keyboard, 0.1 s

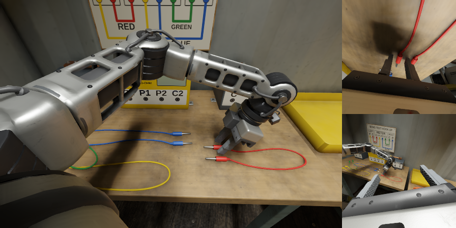R 386 31 -111, -22 13 97, 90 -36 25, 110. L 149 377 298, -38 92 1, -3 0 -100, 32. Base. Head 39 41. Camera 397, 0 65 76, 100 0 0

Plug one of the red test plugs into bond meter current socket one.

L> a1 f1
